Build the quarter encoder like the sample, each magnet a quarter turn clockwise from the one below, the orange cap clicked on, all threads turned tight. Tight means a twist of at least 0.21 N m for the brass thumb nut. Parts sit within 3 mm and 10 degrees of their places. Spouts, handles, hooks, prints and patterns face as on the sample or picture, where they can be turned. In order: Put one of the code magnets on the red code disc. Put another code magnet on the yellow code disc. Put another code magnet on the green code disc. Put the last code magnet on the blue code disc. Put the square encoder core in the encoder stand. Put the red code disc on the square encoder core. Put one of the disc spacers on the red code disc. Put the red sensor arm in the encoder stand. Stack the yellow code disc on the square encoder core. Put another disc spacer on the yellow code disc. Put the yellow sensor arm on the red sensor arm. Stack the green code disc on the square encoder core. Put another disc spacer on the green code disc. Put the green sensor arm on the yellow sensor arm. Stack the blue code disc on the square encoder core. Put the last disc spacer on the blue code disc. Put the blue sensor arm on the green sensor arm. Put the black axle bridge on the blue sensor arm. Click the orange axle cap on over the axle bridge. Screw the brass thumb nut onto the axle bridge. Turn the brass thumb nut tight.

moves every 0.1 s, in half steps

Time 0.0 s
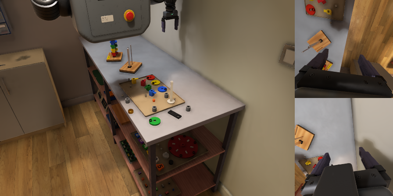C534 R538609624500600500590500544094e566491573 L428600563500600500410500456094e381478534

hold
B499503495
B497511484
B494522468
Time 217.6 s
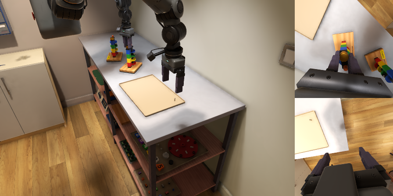C534 R524609430500600500543500410094e472491403 L463627594500600499421500562028e421514636

hold
hold
hold
hold
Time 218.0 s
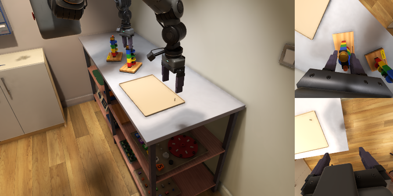C534 R524609430500600500543500410094e472491403 L463628594500600500421500562039e421514636

hold
Re498512488
Re491536468
Re489554459
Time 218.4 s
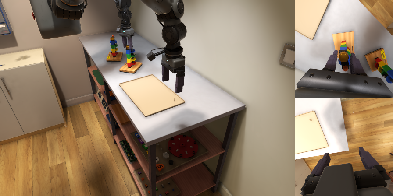C534 R524609430500600500543500410094e471495399 L463628594500600500421501562039e421514636

Re491562459
Re492564462
Re492568467
Re492570471
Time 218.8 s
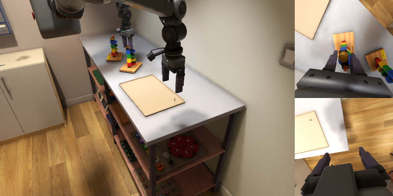C534 R524609430500600500543500410094e469509391 L463628594500600500421501562039e421514636

Re495574476
Re495572481
R496504509500502500460e498560488 L500500500500480500500
R489510526504506500460e502544496 L500500500499438502500
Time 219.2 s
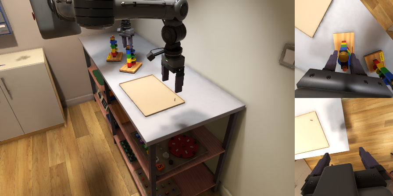C534 R523609431500600501542501409094e468524387 L463628594500600500414500551039e420515637

R479514546506508500460e502532496 L500500500499410502500
R472520562509512499460e503550497 L500498500500410500500
R469526571511514500460e504566500 L497500501500416500500
R468526584514516502460e507560505 L500498500500410500500
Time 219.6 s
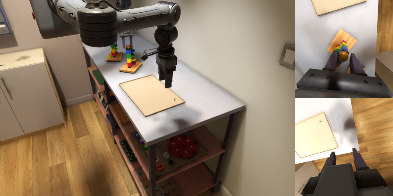C534 R517614446501600509534508406054e468535386 L463628594500600500401500485039e419518638

R464528593514518502460 L500500500500400500500
R458530597516520502460 L500500500500394500500e495514507
R457532599516520502463 L500500500500394500500
R460532598516518504500 L501500498500394500500
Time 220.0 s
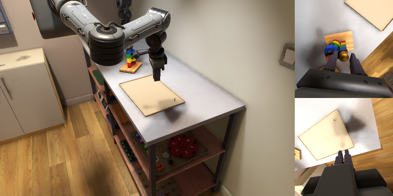C534 R508621467501598520519519404001e471550390 L463628594500600500442500418039e418522640

R459530600516518504500 L499500502499394502500
R460530598516518504500 L502500501500394500500e495514507
R460530598517518505500 L500500500500394500500
R460530598517518505500 L500500500500392500500
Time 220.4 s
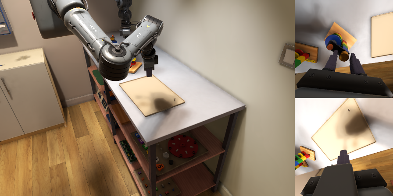C534 R499628489501595532504532405000e474567399 L463628594500600500520500402039e417526641

R458530597516518504500 L500500500500392500500e497514503
R458528597515518506500 L500500500500394500500
R458528597517518507500 L500498500500394500500
R460528598517518507500 L500500500499394502500
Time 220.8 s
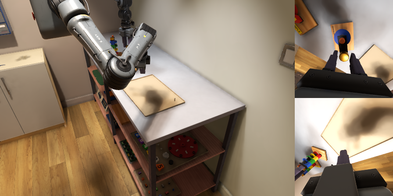C534 R490634511502590543490543410000e474583410 L463627594500600500585500448039e416530642

R458530597517518507500 L500500500499394502500e500508500
R460530598517516507500 L500500500500394500500e503486497
R459528596516516509500 L498500499500394500500
R459528596518516509500 L500498500500394500500
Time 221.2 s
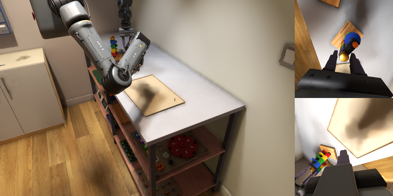C534 R480641533503585553475552418000e469596423 L463627594500600500596500527039e416530642

R458530597518516509500 L500500500500394500500e500502500
R461530596515516511500 L500500500500394500500e503488497
R464530598517516511500 L500500500500394500500
R471532598518516509500 L500500500500394500500e496510505
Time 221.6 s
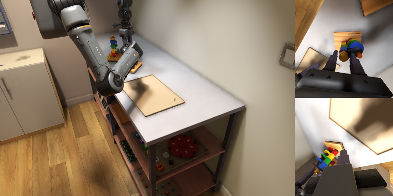C534 R472647555503577563461559429000e458608436 L463627594500600500547500588039e416530642

R474532600518516509500 L500500500498394499500e497498501
R483532601517514511500 L502498501500394500500e503486499
R490536598517514511500 L500498500500396500500
R498530579516512509500 L500500500500430500500
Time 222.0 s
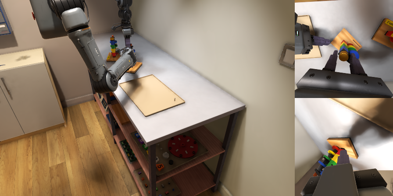C534 R468655577504570572448563442000e450614449 L463627594500600500472500596039e416530642

R499522556510508506500 L498502499499474502500
R503512529506504502500
hold
L500500500
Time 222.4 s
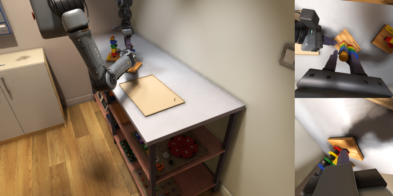C534 R468657583504567574445564445000e448615455 L463627594499600500467500594039e416531642

hold
hold
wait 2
R503500499 L499500497
hold
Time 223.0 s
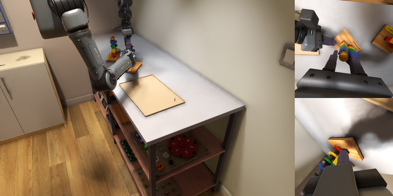C534 R468657583504567574446564446000e448615455 L463627593499600500467500594039e416531642

hold
hold
L502500501501500498500
L504500502501500498461
hold
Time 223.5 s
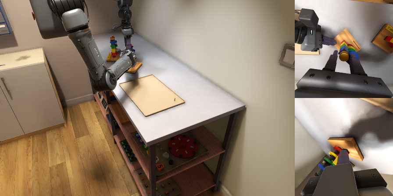C534 R468657583504567574446564446000e448615455 L463627594500600500467500594039e416531642

hold
hold
hold
hold
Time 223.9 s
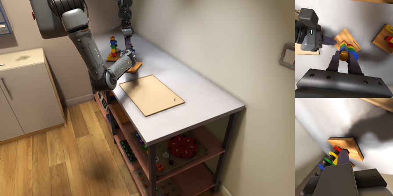C534 R468657583504567574446564446000e448615455 L463627594500600500467500594029e416531642

R500502500 L501500498500506500500
R498510499 L501500498500544500500e503488499
R498518499499500502500 L501500498498586499500
R500520500 L501500498500602500500
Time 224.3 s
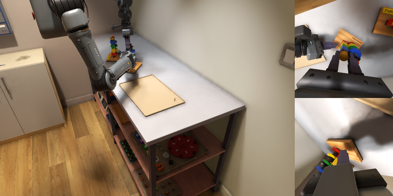C534 R468660583504567574445563445000e448615455 L463627594500600500510500599029e416529642

R500520500 L501500498500604500500e507482494
R500516500 L501500498500606500500
R500510500 L500500500500606500500
R500508500 L500500500500606500500e504482495
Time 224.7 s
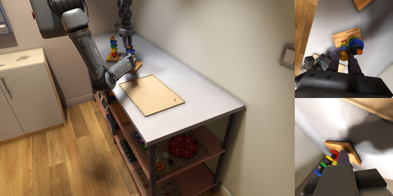C534 R468663583504567574445563445000e447615456 L463627594500600500572500569029e417526641

R500510500 L500500500500606500500
R500510500500500500500 L500500500500604500500
L500500500500606500500e508480490
L500500500500606500500
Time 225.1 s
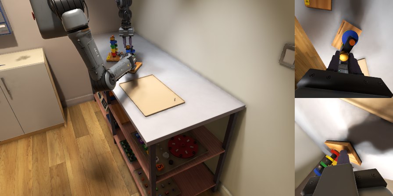C534 R468663583504567575445564446000e447615455 L463627594500600500600500495029e419521640

L502500501500604500500
L502500501500606500500e508480490
L502500501501606498500
L502500501501606498500
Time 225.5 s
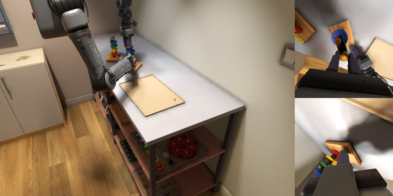C534 R468663583504567575445564446000e447615455 L463627594499600500557500418029e420517638

L503500499500606500500
L503500499500606500500e503498497
L503500499501606498500
L503500499501604498500e500500500
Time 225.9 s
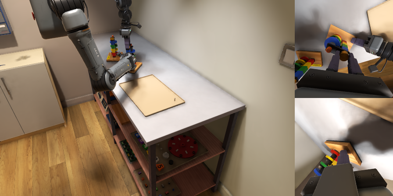C534 R468663583504567574445564446000e447615455 L463627594500600500480500402029e421516637

R500510500 L503500499500604500500e499504502
L503500499500606500500
L503500499500606500500e499504502
L503500499498606499500
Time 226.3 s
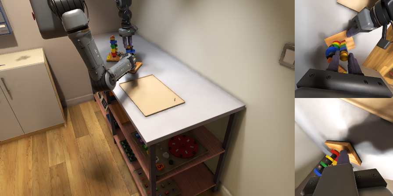C534 R468663583504567575445564446000e447615455 L463627594499600501415500447029e421516637

L503500497498606499500
L503500497500606500500e498504504
L502500496500606500500
L501500498498606499500
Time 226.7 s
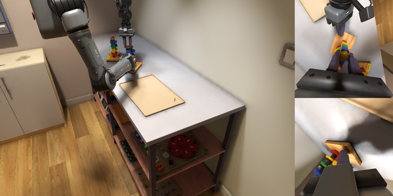C534 R468663583504567574445564446000e447615455 L463627594500600501403500525029e421516637

L502500496498598499500
L501500498500560500500
L501500498500520500500
hold
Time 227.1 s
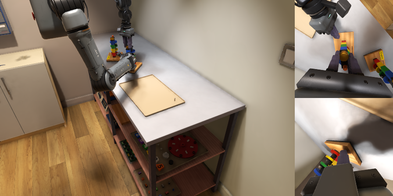C534 R468663583504567575445564446000e447615455 L463627594500600500419500559029e421514636

hold
L501500498500500500511
hold
hold
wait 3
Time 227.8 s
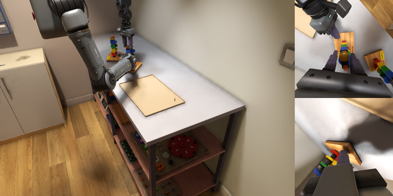C534 R468663583504567575445564446000e447615455 L463627594500600500419500559040e421514636

L500500500500476500500
L500500500500432500500
L500500500500404500500
L499500502500396500500e494516509
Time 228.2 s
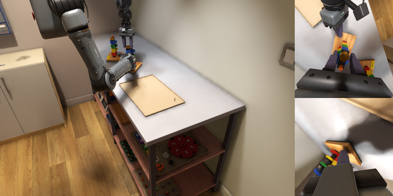C534 R468663583504567575445564446000e447615455 L463627593500600500402500519040e420517637

L500500500500394500500
L500500500500394500500
L500502500500394500500
L499500502500396500500e496516505
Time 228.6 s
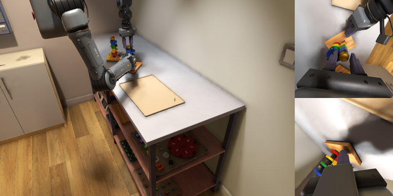C534 R468663583504567575445564446000e447615455 L463627593500600500419500441040e419521639

L499500502500396500500
L500500500500394500500
L500500500500394500500
L500500500500394500500e497512503
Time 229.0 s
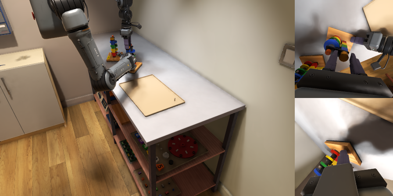C534 R468663583504567575445564446000e447615455 L463627594500600500487500401040e418525641

L498500499500394500500
L500500500500396500500
L500500500500396500500
L500500500500394500500
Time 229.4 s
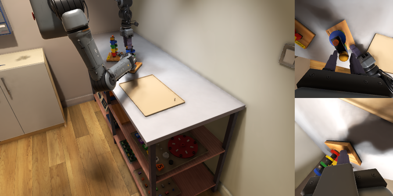C534 R468663583504567575445564446000e447615455 L463627594500600500562500422040e417529642

L500500500500394500500e497510503
L500500500500396500500
L500500500500396500500e504492495
L498502499499394502500
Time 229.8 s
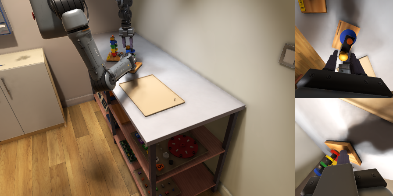C534 R468663583504567575445564446000e447615455 L463628594500600500600500492040e416530642

Re499500502 L500500500500394500500e499504502
L499500502500394500500
Re499502502 L502498501500396500500e500492500
L500500500500396500500
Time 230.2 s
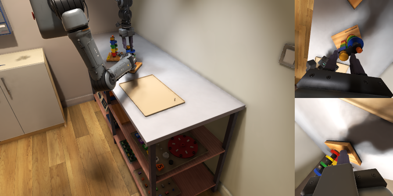C534 R468663583504567575445564446000e447615455 L463627594500600500581500559040e416530642

L500500500500394500500e499502502
Re506500500 L498502499498394499500
Re506502500 L500500500500394500500e501494498
L497500501499394502500e503490497
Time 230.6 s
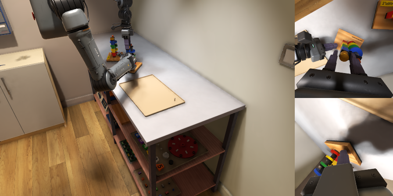C534 R468663583504566575445564446000e448615455 L463628593500600500503500600040e416531642

L502498501500420500500
L500500500500462500500
L500500500
hold
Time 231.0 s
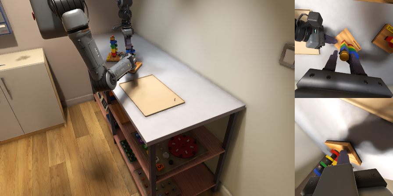C534 R468663583504567575445564446000e448615455 L463627593500600500467500594040e416531642

hold
hold
L499500502499500502461
hold
hold
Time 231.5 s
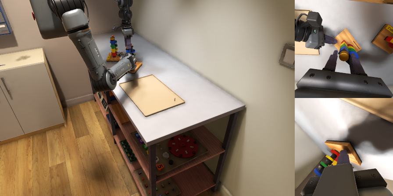C534 R468663583504567575445564446000e448615455 L463627594500600500467500594040e416531642

hold
hold
hold
L500500500500508500500
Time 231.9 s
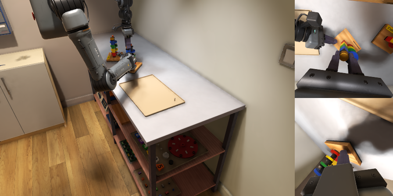C534 R468663583504567575445564446000e448615455 L463627594500600500468500595029e416531642

L500500500500544500500
L498500499500584500500e503488497
L498500499500602500500
L500500500500606500500e507480494
